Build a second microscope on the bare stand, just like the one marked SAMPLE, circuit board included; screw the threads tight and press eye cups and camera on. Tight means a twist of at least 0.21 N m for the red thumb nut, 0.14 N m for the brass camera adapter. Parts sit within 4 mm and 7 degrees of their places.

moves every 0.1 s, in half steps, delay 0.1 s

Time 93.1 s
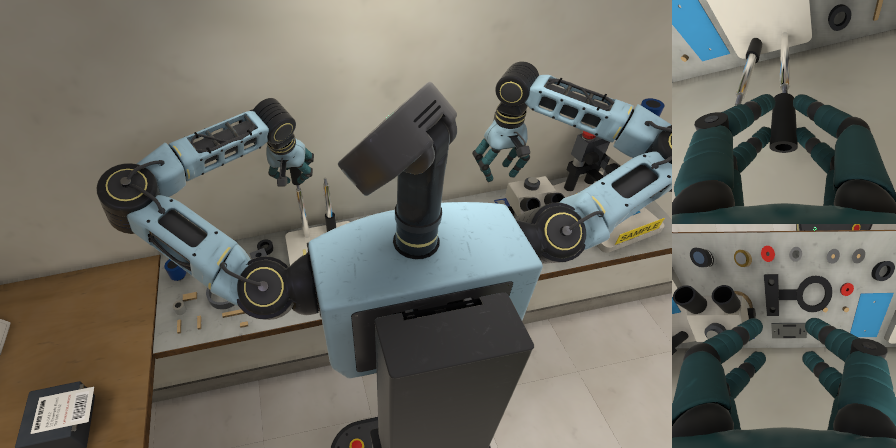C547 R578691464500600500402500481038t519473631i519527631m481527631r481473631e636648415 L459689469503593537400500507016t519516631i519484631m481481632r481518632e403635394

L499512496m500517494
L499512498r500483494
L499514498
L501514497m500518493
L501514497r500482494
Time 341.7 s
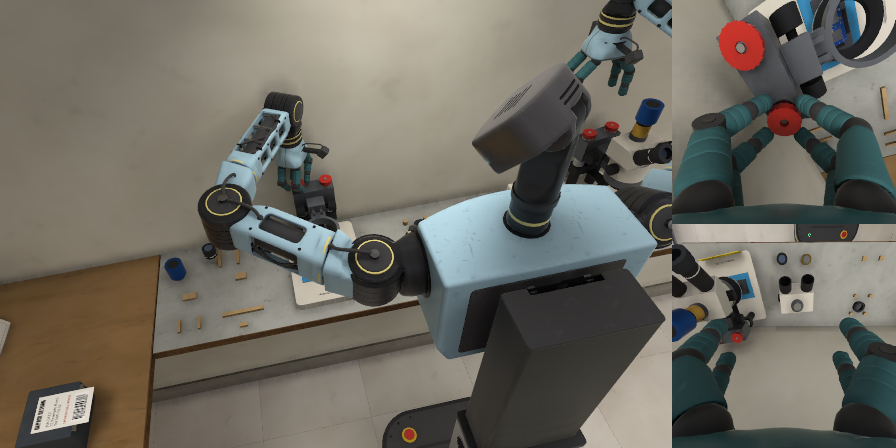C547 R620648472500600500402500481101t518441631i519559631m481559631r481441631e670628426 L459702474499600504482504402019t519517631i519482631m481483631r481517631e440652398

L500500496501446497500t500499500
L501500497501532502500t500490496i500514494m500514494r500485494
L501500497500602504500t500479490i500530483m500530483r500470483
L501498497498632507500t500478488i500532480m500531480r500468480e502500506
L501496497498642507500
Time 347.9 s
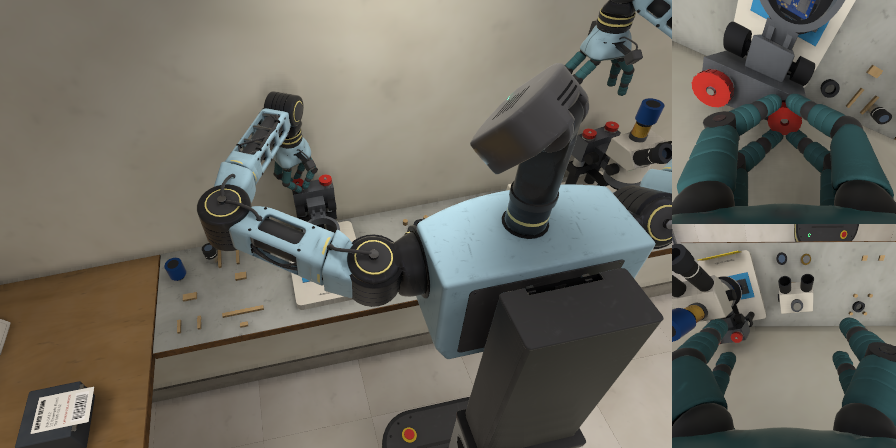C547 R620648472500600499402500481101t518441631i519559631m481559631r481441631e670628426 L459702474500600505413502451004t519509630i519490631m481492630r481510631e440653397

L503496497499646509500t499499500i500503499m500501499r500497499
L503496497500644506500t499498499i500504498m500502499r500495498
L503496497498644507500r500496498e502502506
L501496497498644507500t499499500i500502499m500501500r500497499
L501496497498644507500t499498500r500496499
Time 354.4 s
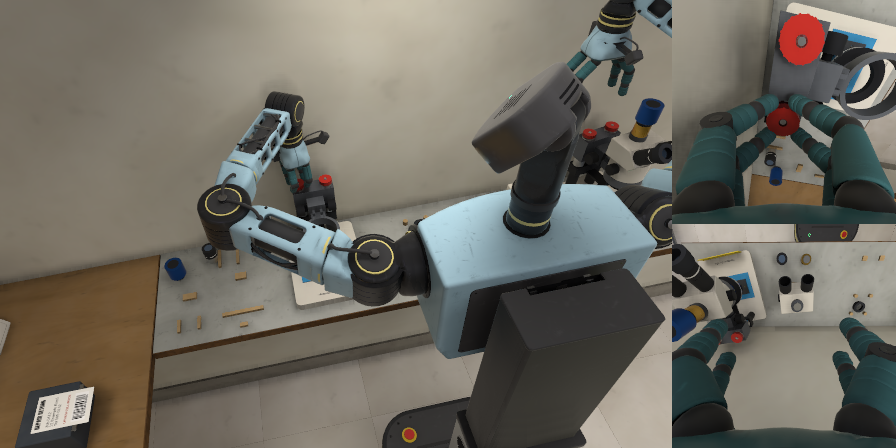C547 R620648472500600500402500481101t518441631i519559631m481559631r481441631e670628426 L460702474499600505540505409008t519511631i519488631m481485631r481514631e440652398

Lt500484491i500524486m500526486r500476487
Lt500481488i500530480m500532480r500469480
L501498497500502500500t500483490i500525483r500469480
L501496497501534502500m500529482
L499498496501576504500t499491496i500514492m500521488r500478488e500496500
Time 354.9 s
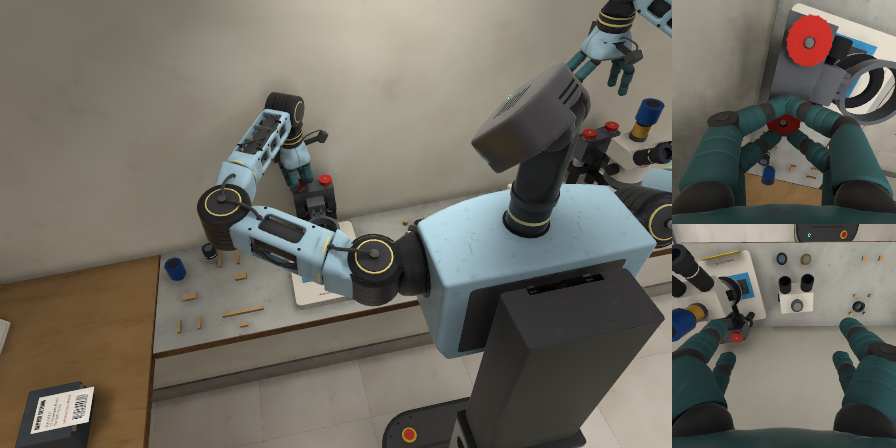C547 R620648472500600499402500481101t518441631i519559631m481559631r481441631e670628426 L460702474499600505544505410000t520504627i519498626m481490629r481510629e440652397

L499498496500616506500t499490495i500516490m500523487r500476486
L500498496498636507500t498488494i500520488m500525485r500475485
L500498496499642509500t498487493i500521487m500526484r500474484
L501498497499644509500t498488494i500520488m500524486r500475486
L501498497499644509500t498491495i500518489m500521488r500478488e502500506
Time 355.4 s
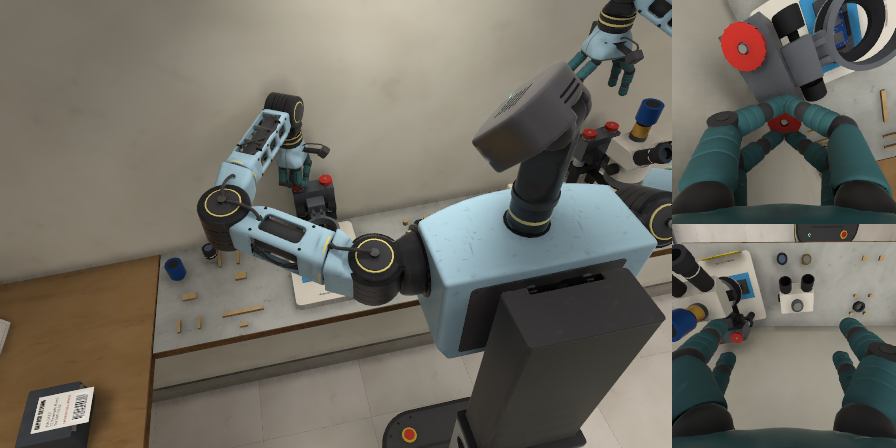C547 R620648472500600500402500481101t518441631i519559631m481559631r481441631e670628426 L460702474499600505474505404000t520502627i519497627m481493629r481508629e440652397

L501498497499644509500t498494497i500515492m500517491r500482491
L499498498499644509500t498496498i500511495m500514493r500485493
L499498498499644509500t499498500i500508497m500511495r500488495e503496501
L499500498501644508500t499499500i500506498m500508496r500490496
L499500498501642508500t499501501i500504499m500506497r500492497
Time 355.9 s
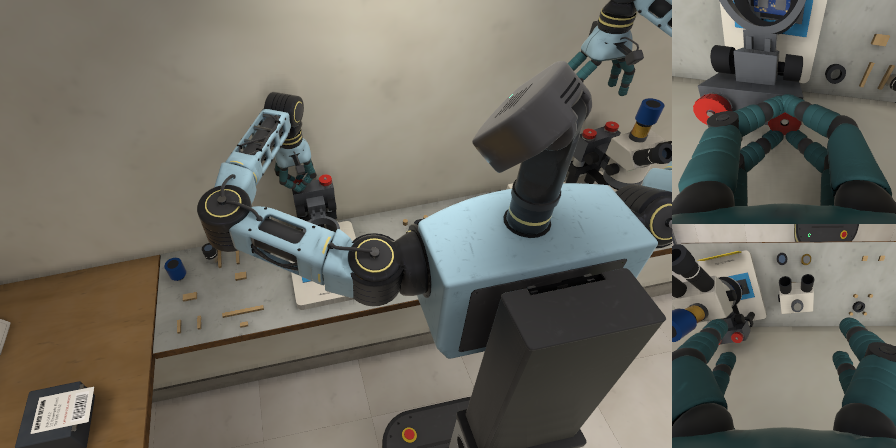C547 R620648472500600499402500481101t518441631i519559631m481559631r481441631e670628426 L460702474499600505404501470000t520503628i519497628m481492629r481509630e440653397

L499500498501642508500t498502501i500501500m500504498r500494498
L499500498499644509500t498503501i500499501m500502499r500496498
L500500500499644509500t499503502i500498502m500501500r500497499e501498502
L502500499498644507500t499503502i500497502m500501500r500498499
L502500499500644506500t499504502i500496502m500499500r500499500
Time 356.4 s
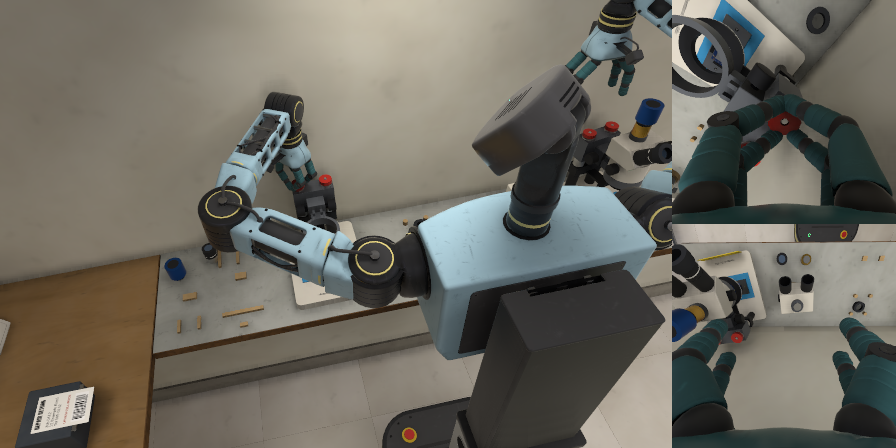C547 R620648472500600500402500481101t518441631i519559631m481559631r481441631e669629426 L459702474499600505431496572000t520506629i519496628m481491630r481511631e440653397

L501502497500642506500t499507501i500492502m500495500r500503500
L501502497501580504500t499510501i500488502m500492501r500506500
L503502497500492500500t499509500i500487502m500491501r500507500e501500502
L501500497500414496500t500507500i500488502m500491501r500507500e501496504
L501498497502374493500m500494501r500503500
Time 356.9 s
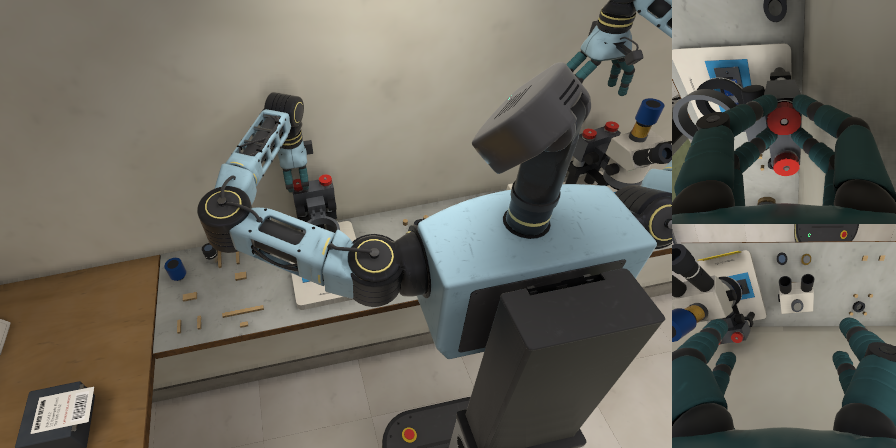C547 R620648472500600499402500481101t518441631i519559631m481559631r481441631e670628426 L459702474499600505486495599013t519515631i519486630m481486630r481515631e440654397

L501498497502360493500t500501500i500498500m500498500
L501500497502358493500i500501500e501498504
L499500498502356493500m500501500
L499498498502356493500
L501498497502356493500e503494501
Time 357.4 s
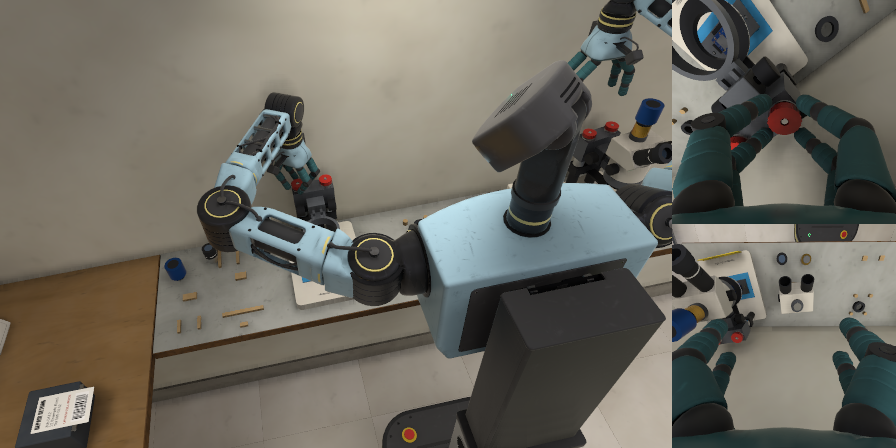C547 R620648472500600500402500481101t518441631i519559631m481559631r481441631e670628426 L459702474499600505408497538021t519519631i519481631m481481631r481518631e440653397

L501498497502356493500
L501498497502356493500
L499498498501356491500
L499498498501356491500
L499500498501356491500e501496502
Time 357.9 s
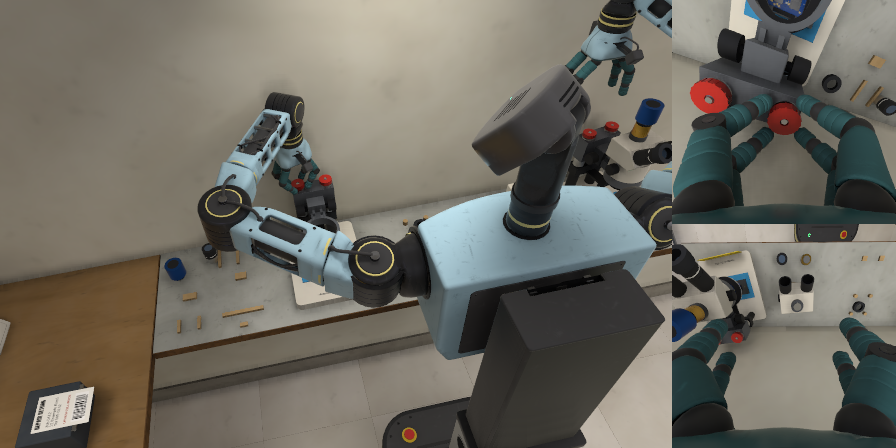C547 R620648472500600499402500481101t518441631i519559631m481559631r481441631e669629426 L459702474499600505413501451021t519519631i519482631m481482631r481518631e440653397

L501498497502358493500
L501498497502358493500t500499500i500502500m500502500r500499500
L501498497502358493500t500496500i500505500m500505500r500496500
L501498497502358493500e501500502
L501500497502420495500t500496500i500505500m500505500r500496500
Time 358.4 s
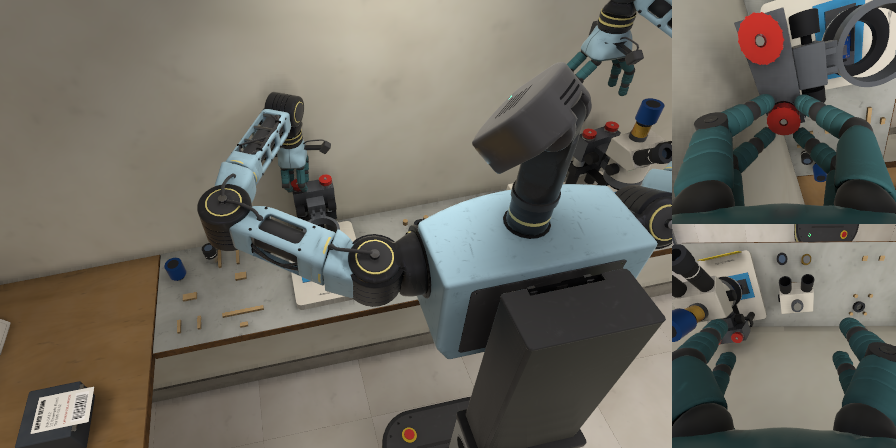C547 R620648472500600500402500481101t518441631i519559631m481559631r481441631e670628426 L459702474499600505505505400016t519516631i519485631m481485631r481516631e440652397

L501500497500508500500t500496500i500504500m500504500r500496500
L501500497500586504500t500496500r500499500e501500502
L501500497498626507500t500496498i500508496m500508496r500492497
L501500497498640507500t500486493i500525487m500524487r500476488
L501500497498644507500t500478487i500535477m500534477r500465478e501500504
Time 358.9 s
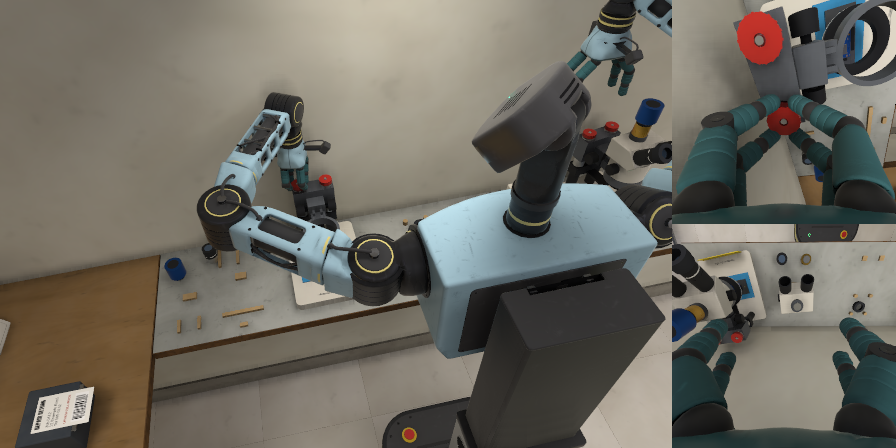C547 R620648472500600500402500481101t518441631i519559631m481559631r481441631e670628426 L459702474499600505494505400007t519511630i519489631m481489631r481513630e440652397

L501498497498644507500t500479488i500533477m500533477r500468478
L500496496501644508500t499483491i500529479m500529480r500471480
L500496494501644508500t498487493i500527482m500525483r500473483
L500496494501644508500t498491495i500523486m500521487r500477486e501500504
L500496496499644509500t498493497i500519489m500517490r500480489
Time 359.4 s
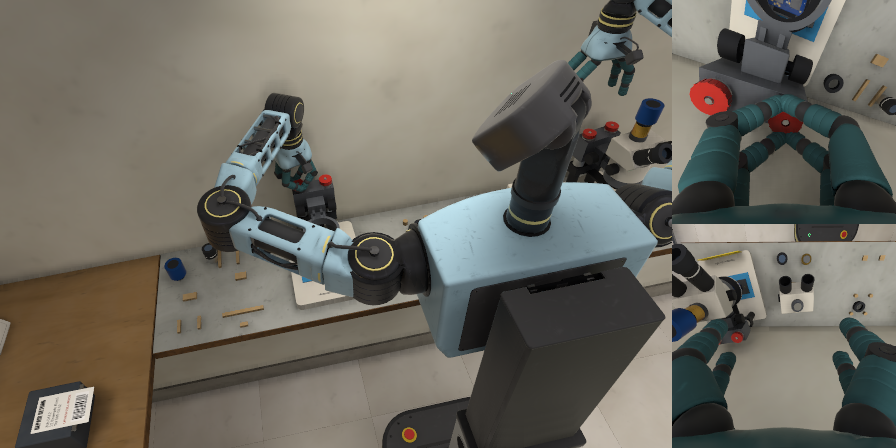C547 R620648472500600499402500481101t518441631i519559631m481559631r481441631e670628426 L460703474499600505408502461000t520503627i519495629m481497628r481507629e439653397

L499496496499642509500t498495498i500516491m500514492r500483491
L499496496499644509500t498496499i500514493m500511494r500485493e502498506
L499496496499644509500t498497499i500511495m500509495r500488494
L499498496501644508500t498499500i500508497m500506497r500490496
L499498498500644506500t499500500i500506497m500504498r500492497
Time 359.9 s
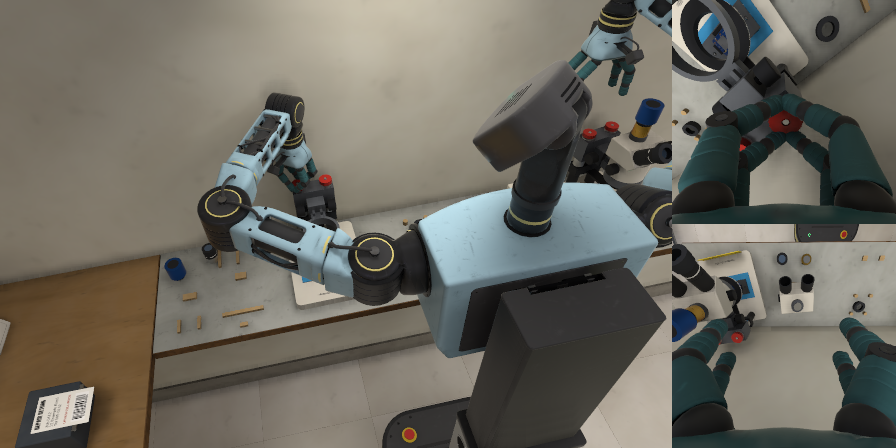C547 R620648472500600500402500481101t518441631i519559631m481559631r481441631e670628426 L460702474499600505418497557000t520505628i519494629m481496629r481508630e440653397

L499498498500644506500t499501501i500504498m500502499r500495498e501500504
L499498498498640507500t499506502i500497500m500495501r500501500
L499498498500580504500t499511502i500491501m500488502r500508501
L500498500500492500500t499512502i500489501m500487502r500509501
L499498498503414497500t499510501i500490501m500487502r500509501e501498502
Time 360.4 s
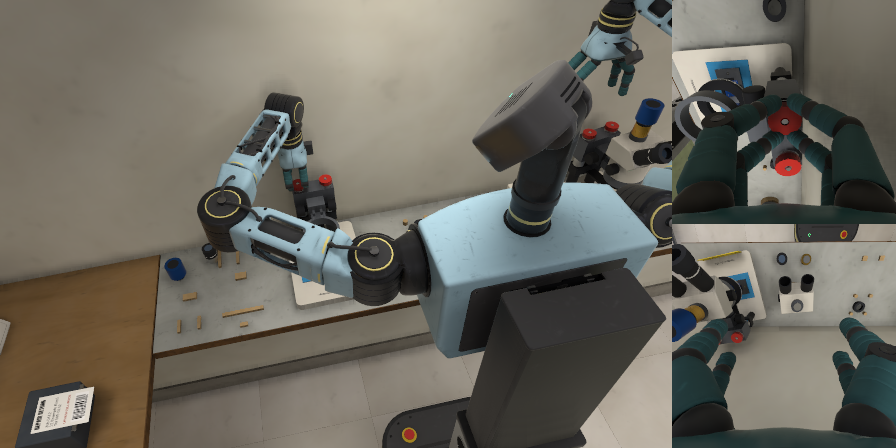C547 R620648472500600499402500481101t518441631i519559631m481559631r481441631e670628426 L459702474499600505489495599009t520513630i519488630m481490630r481512631e440653397

L501500497502374495500t499505501i500492501m500490501r500505500
L500500496502360493500t499501500i500498500m500497500r500502500
L501498497502358493500m500501500e502494499
L501498497502356493500t500499500i500502500r500499500
L500498500502356493500
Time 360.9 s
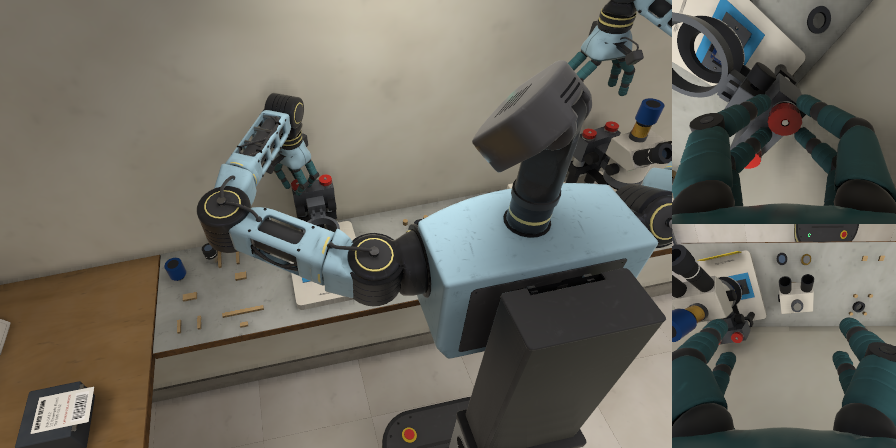C547 R620648472500600499402500481101t518441631i519559631m481559631r481441631e670628426 L459702474499600505417496556022t519519631i519481631m481481631r481519631e439653397

L501498497501356491500
L501498497501356491500
L501500497501356491500e501496502
L499500498502356493500
L499500498502356493500
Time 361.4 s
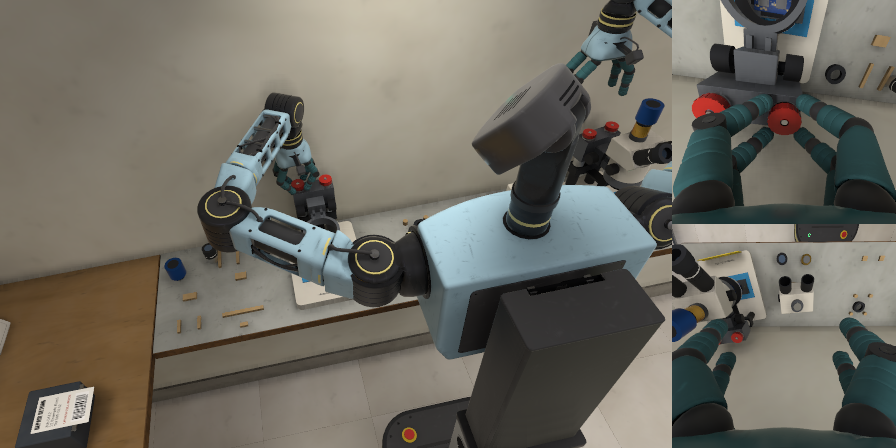C547 R620648472500600500402500481101t518441631i519559631m481559631r481441631e669628426 L460702474499600505405501469021t519518631i519482631m481482631r481518631e440653397

L501500497502358493500
L501498497501358491500e501498504
L501498497502358493500t500497500i500502500m500503500r500498500
L499498498502356493500t500495500i500505500m500505500r500495500
L501500497502358493500t500495500m500505500e502494499
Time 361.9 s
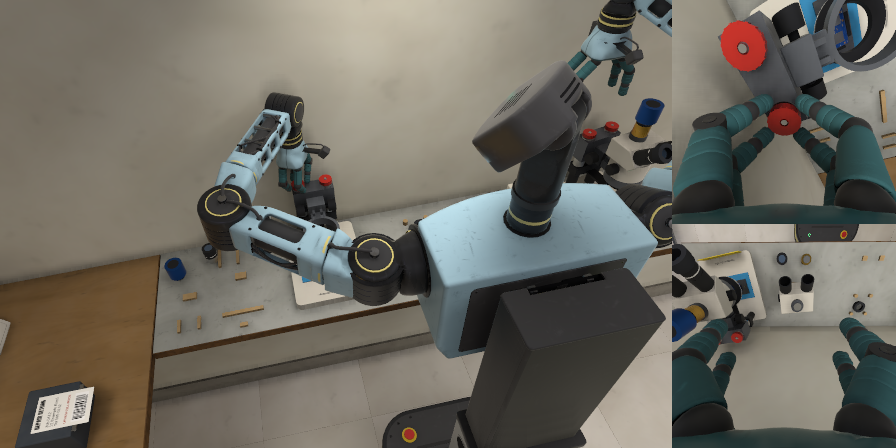C547 R620648472500600500402500481101t518441631i519559631m481559631r481441631e670628426 L459702474499600505475505403019t519518631i519482631m481482631r481517631e440652397

L501498497502388493500t500495500i500505500m500505500r500495500
L501498497502432495500t500498499i500503499m500504499r500497499
Lt500485493i500522489m500523488r500478489
L501498497t500478487i500533479m500533478r500467479
L501496497500498500500t500485492i500525485m500524486r500475485
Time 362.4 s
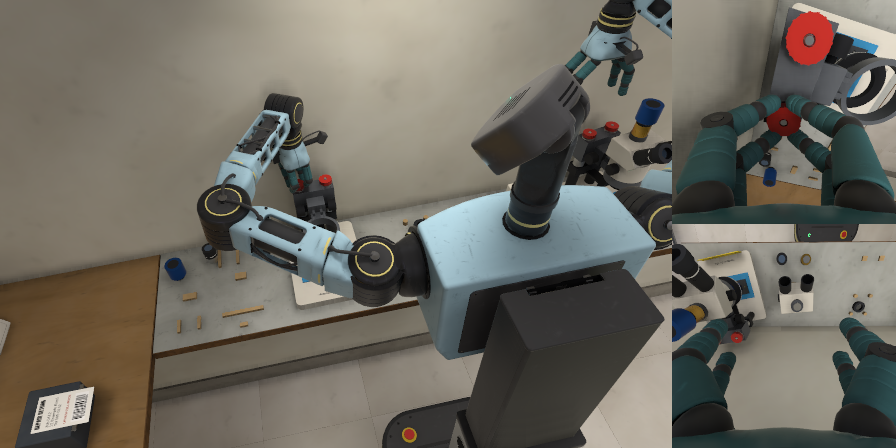C547 R620648472500600499402500481101t518441631i519559631m481559631r481441631e669629426 L459703474499600505543505410004t519509630i519489630m481490630r481511630e440652397

Li500521488r500479488
L503494497t499490495i500518490m500517491r500484491
Lt499491496i500517491m500516492r500485492
L503494497501514502500i500516491m500515492
L503492497500552504500i500517491r500485492
L505492496498594507500
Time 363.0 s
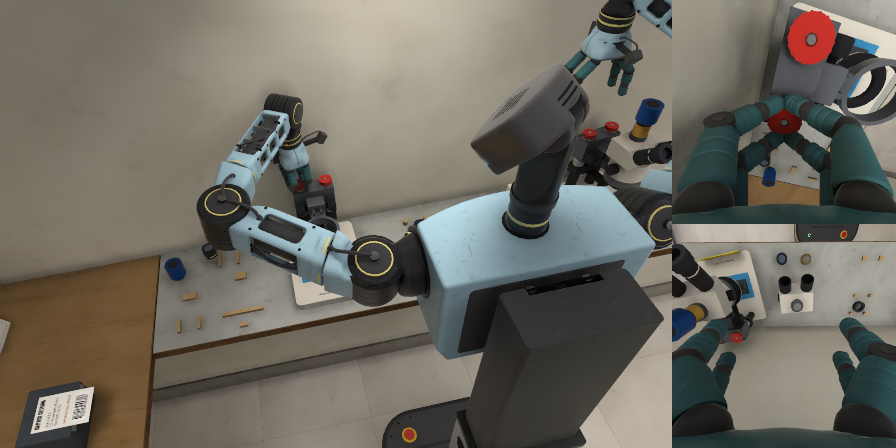C547 R620648472500600499402500481101t518441631i519559631m481559631r481441631e669629426 L459703474499600505543505410000t520507628i519493629m481494629r481506628e440652397

L505492496499626509500t499492497i500515493m500513493r500487493
L505492496499640509500i500516492m500514493r500486493e501498504
L504492494498644507500t499491496i500517491m500515492r500484492e501496504
L504492494498644507500i500517492m500515492r500485492
L504492494498644507500t499493497i500514494m500512494r500487494
